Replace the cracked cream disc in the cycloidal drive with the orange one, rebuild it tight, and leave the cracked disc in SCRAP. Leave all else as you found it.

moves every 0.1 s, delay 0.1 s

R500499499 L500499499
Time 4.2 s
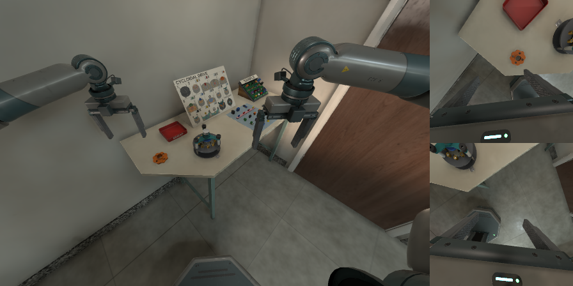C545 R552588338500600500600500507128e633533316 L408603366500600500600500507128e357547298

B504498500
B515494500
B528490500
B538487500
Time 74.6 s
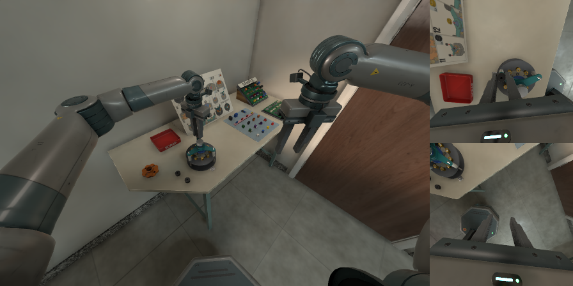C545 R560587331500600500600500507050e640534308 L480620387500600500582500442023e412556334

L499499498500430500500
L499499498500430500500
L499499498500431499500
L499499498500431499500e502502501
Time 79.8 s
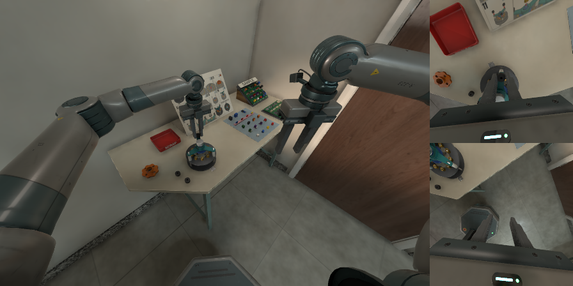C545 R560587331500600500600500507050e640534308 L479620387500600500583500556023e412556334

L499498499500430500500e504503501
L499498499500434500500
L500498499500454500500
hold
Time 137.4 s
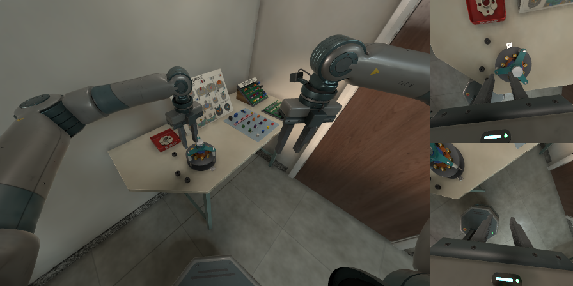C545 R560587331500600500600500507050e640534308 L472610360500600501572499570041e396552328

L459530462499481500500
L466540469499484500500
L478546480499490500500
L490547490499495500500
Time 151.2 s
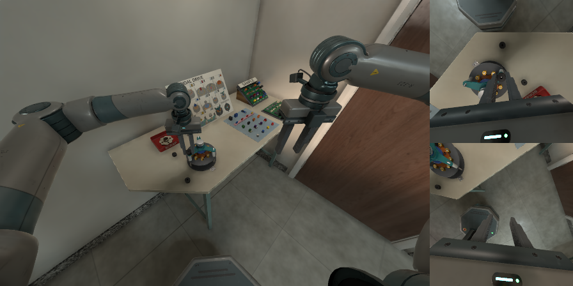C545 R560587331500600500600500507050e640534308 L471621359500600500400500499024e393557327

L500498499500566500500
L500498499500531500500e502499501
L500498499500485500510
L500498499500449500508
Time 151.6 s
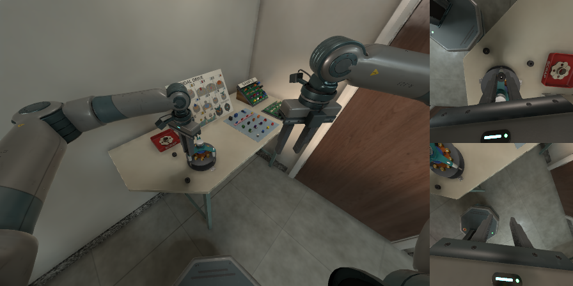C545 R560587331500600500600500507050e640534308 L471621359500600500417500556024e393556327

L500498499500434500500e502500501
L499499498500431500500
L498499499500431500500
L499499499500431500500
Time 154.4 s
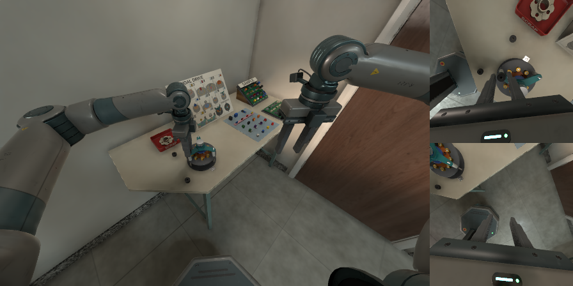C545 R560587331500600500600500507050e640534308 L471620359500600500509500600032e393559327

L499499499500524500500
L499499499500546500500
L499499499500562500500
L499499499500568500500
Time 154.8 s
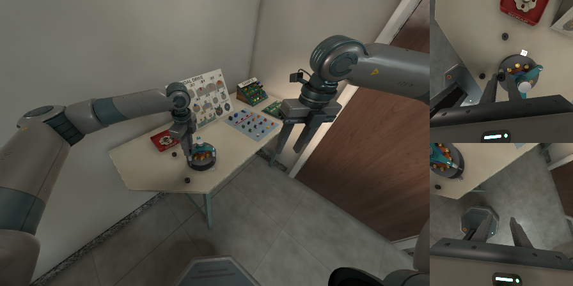C545 R560587331500600500600500507050e640534308 L471620359500600500543500590024e393559327

L499499500500569500500
L499499500500570500500e502497501
L499499500500569500500
L499499500500569500500
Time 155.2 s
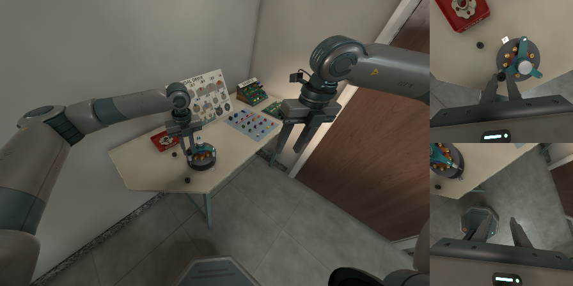C545 R560587331500600500600500507050e640534308 L471621359500600500596500528024e393559327

L499499500500569500500
L500499500500569500500e501495501
L500499500500569500500
L500499500500569500500
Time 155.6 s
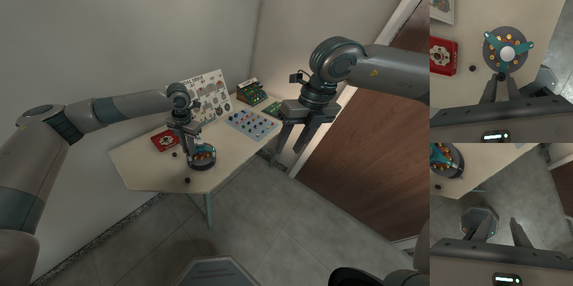C545 R560587331500600500600500507050e640534308 L471621359500600500584500446024e393558327

L500499500500570500500
L500499500500570500500
L500499499500569500500e500499500
L500499499500569500500
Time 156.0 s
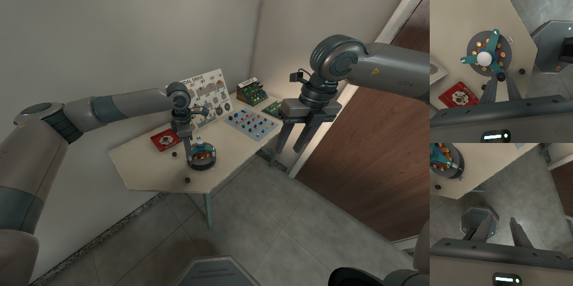C545 R560587331500600500600500507050e640533308 L471620359500600500525500403024e393557327

L500499499500569500500
L500499499500569500500e499496500
L500499499500569500500
L500499499500570500500
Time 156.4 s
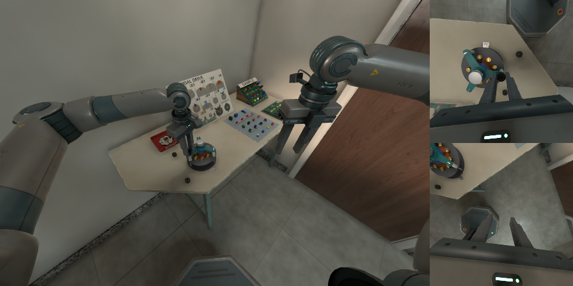C545 R560587331500600500600500507050e640534308 L471621359500600500444500417024e393557327

L500499499500570500500
L500499499500569500500
L500499499500569500500e500498500
L500499499500569500500
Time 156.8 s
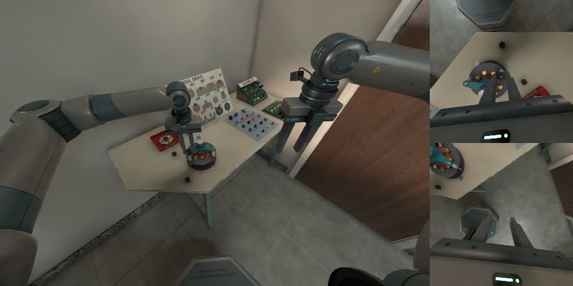C545 R560586331500600500600500506050e640533308 L471620360500600501401500489024e393555327

L500499499500566500500
L499499499500531500500
L499499499500485500510
L499499499500449500508e502499501
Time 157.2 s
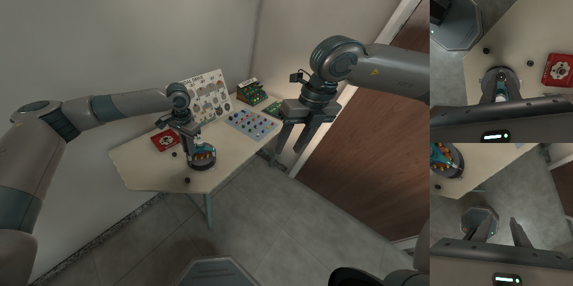C545 R560587331500600500600500507050e640534308 L471621360500600500417500556024e393556327

L499499499500435500500
L500499499500431500500
L500499498500431500500
L500499499500431500500
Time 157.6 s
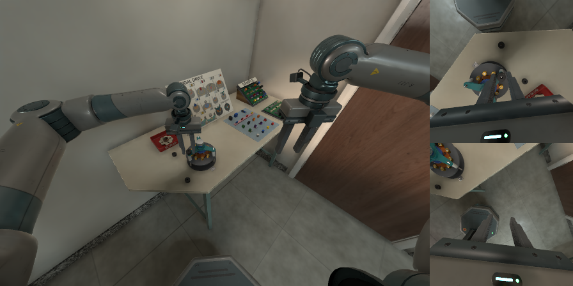C545 R560587331500600500600500507050e640534308 L471620360500600500402500482032e393555327

L499499499500431500500e500501500
L499499499500431500500
L499499499500431500500
L499500499500431500500
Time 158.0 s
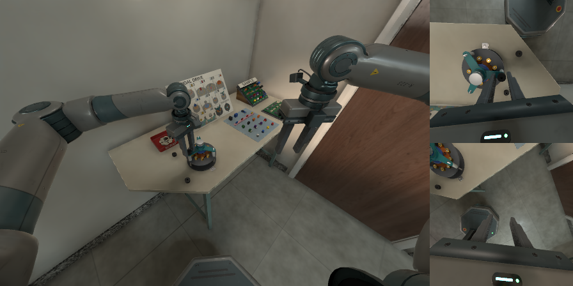C545 R560587331500600500600500507050e640534308 L471621359500600500440500420032e393556327

L499500499500430500500e500502500
L499500499500430500500
L499499499500431500500
L500499499500431500500
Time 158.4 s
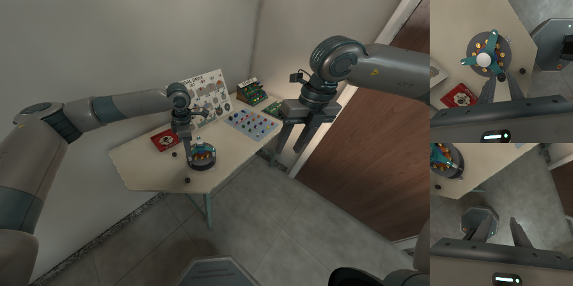C545 R560587331500600500600500507050e640534308 L471621359500600500531500405032e393557327

L500499499500431500500
L500499499500431500500e500502500
L499499499500431500500
L499499499500431500500
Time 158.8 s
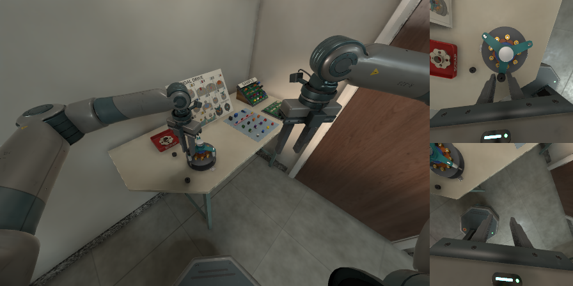C545 R560587331500600500600500507050e640534308 L471621359500600500592500461032e393558327

L499499499500431500500
L499499499500431500500e500501500
L499499499501431500500
L499499499501431500500
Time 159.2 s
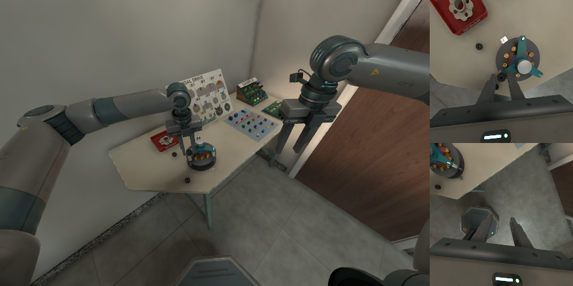C545 R560587331500600500600500507050e640534308 L471621359500600500590500543032e393559327

L500499499500431500500
L500499499500431499500
L500499499500445499500e500502500
L499500498500468500500
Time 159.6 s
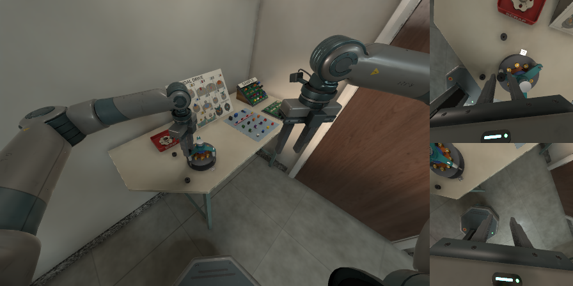C545 R560587331500600500600500507050e640534308 L471620360500600500527500596032e393560327

L499499498500488500500
hold
hold
L499499500500504500468
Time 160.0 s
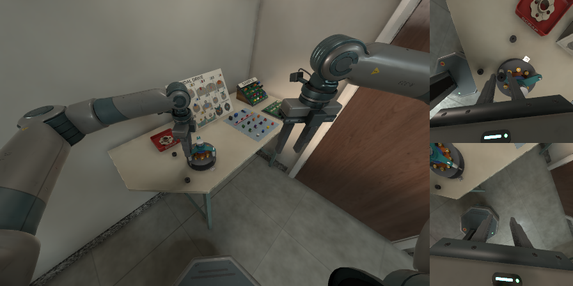C545 R560587331500600500600500507050e640533308 L471620359500600500509500600032e393559327

L499499500500524500500
L500500499500547500500
L500500499501563500500
L500499499500568500500e500498500
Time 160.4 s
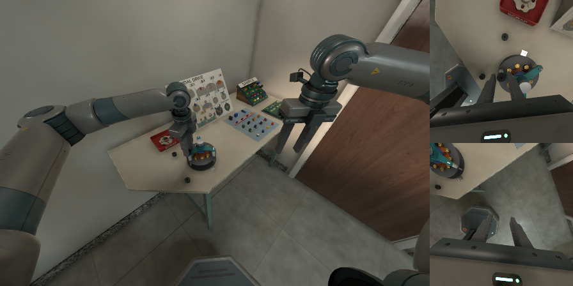C545 R560587331500600500600500507050e640533308 L471620359500600500543500590026e393559327

L500499499500569500500
L500499499500569500500
L500499499500569500500
L500499499500569500500e499496500
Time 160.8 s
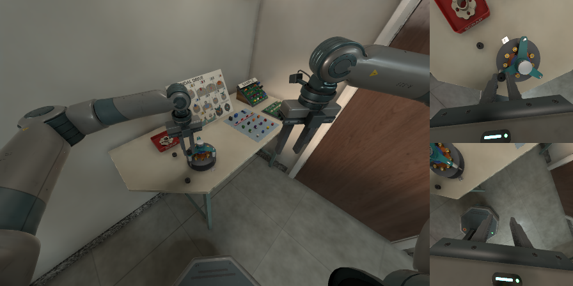C545 R560587331500600500600500507050e640534308 L471621359500600500596500527024e393559327

L500499499500569500500
L500499499500569500500
L500499499500569500500
L500499499500570500500
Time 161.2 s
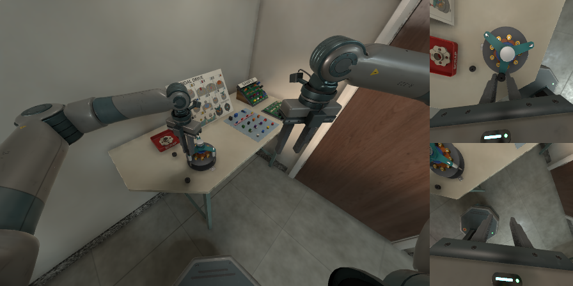C545 R560587331500600500600500507050e640534308 L471621359500600500584500446024e393558327

L500499499500570500500e502498501
L500499499500570500500
L500499499500569500500
L500499499500569500500
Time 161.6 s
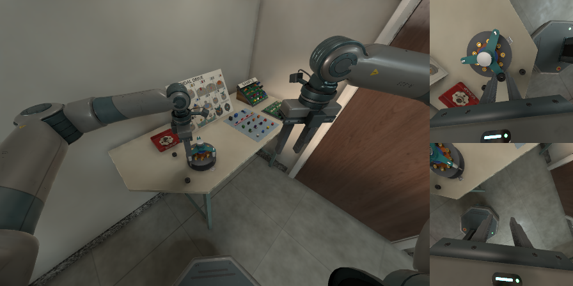C545 R560587331500600500600500507050e640534308 L471621359500600500514500401024e393557327

L500499499500565500500e502498501
L500499499500555500500
L500499499500544500500
L500499499500536500500
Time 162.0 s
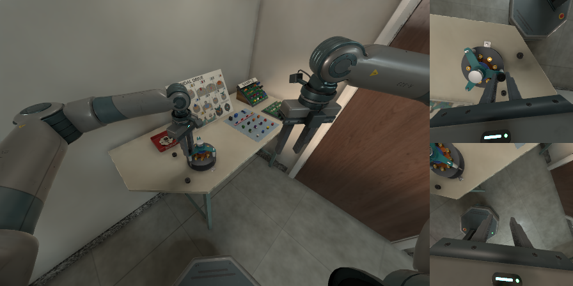C545 R560587331500600500600500507050e640534308 L471621359500600500442500418024e393557327

L500499499500534500500
L500499499500533500500
L500499499500532500500
L500499499500525500500
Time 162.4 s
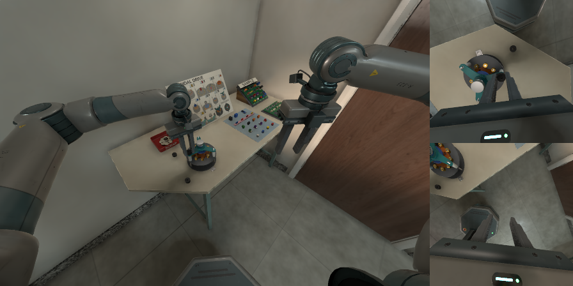C545 R560587331500600500600500507050e640534308 L471621359500600500417500444024e393557327

L500499499500518500500
L500499499500495500500
hold
hold
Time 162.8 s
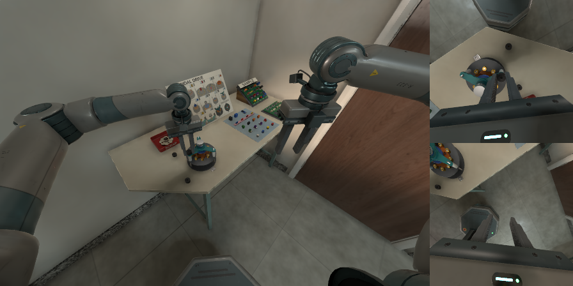C545 R560587331500600500600500507050e640534308 L471621359500600500408500460024e393557327

hold
hold
L500499499500499500512
hold
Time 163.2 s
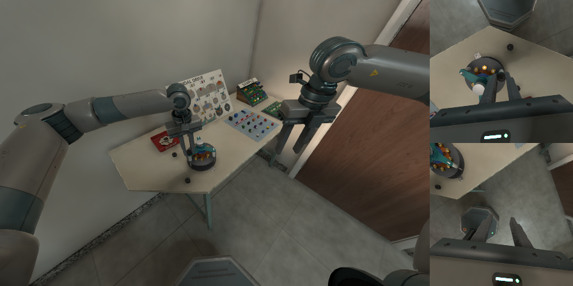C545 R560587331500600500600500507050e640534308 L471621359500600500410500456024e393557327

hold
hold
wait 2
L499496499
L499492499
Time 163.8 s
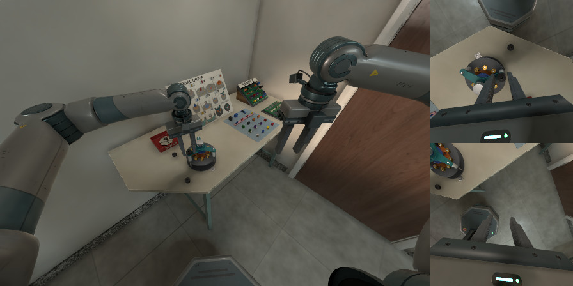C545 R560587331500600500600500507050e640534308 L471621359500600500411500455036e393557327

L499487499
L499483497501498500504
L499480490501483500500
L498481481500466500500
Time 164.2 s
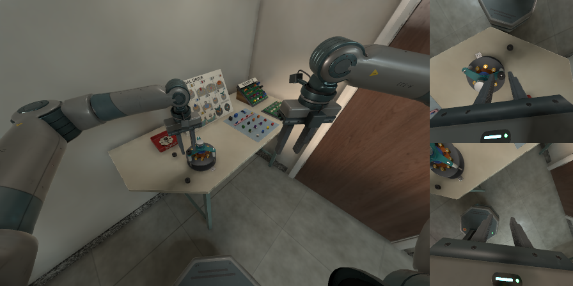C545 R560587331500600500600500507050e640534308 L471617359500600500411500453040e393556327

L497492471500453499500e490494495
L497505464500447499500e489501494
L496516462500444500500
L497526465499442500500
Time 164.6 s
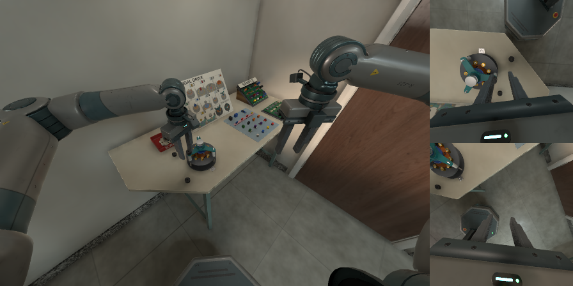C545 R560587331500600500600500507050e640533308 L471614349500600501450501413040e389553325

L497533470499440499500
L498538477499438499500
L498539483499436499500
L499536489499439500500
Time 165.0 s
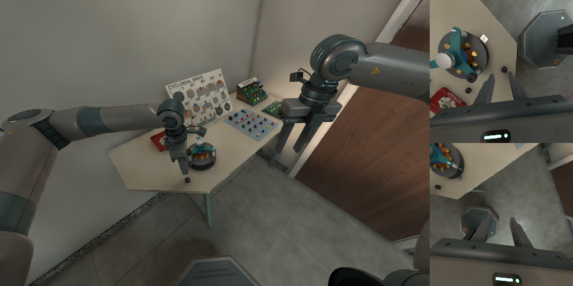C545 R560586331500600500600500507050e640533308 L470626339500600501522501402040e386560323

L500531494499445500500
L500521497500462500500
L500513498500480500500
L499506499
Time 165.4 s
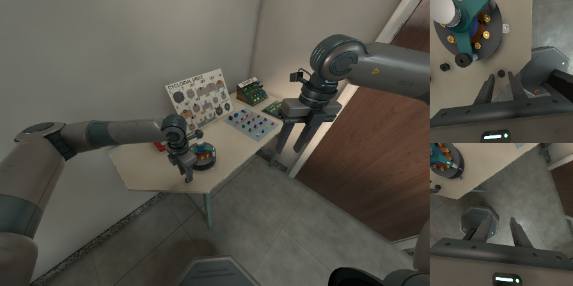C545 R560587331500600500600500507050e640533308 L470636338500600500574500432040e386569322

hold
hold
hold
L499508499
L499516498
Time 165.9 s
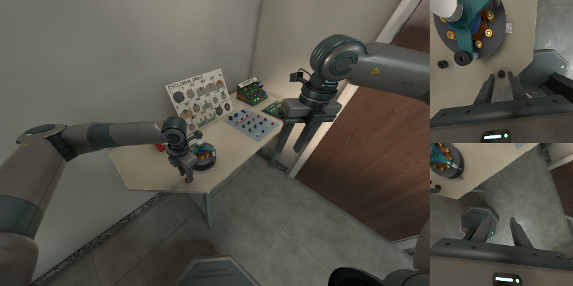C545 R560587331500600500600500507050e640533308 L470638338500600500575500434040e386570322

L499518498
L499512499
L500506499
hold
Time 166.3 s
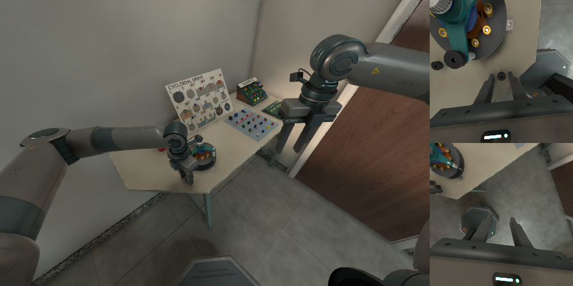C545 R560587331500600500600500507050e640533308 L470643337500600500575500434040e386574321

hold
hold
L499499499500500500460
hold
hold
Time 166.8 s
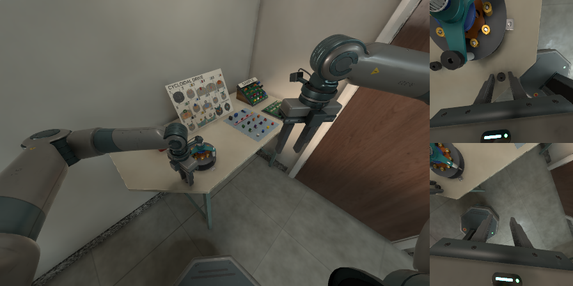C545 R560587331500600500600500507050e640533308 L470644337500600500575500434040e386574321

hold
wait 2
L500496499
L500493499
L500487499
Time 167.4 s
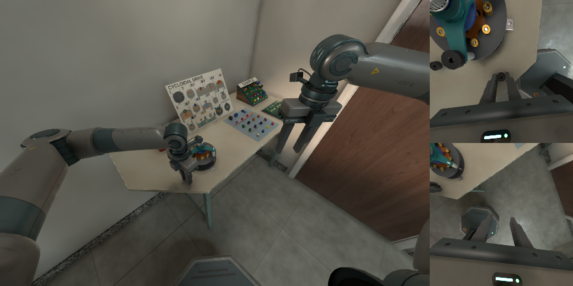C545 R560587331500600500600500507050e640533308 L470643337500600500575500434023e386574321

L500482500501497500500
L501473501500484500500e500485503
L504464504500468500500e505481506
L511454510500453500500e512475511
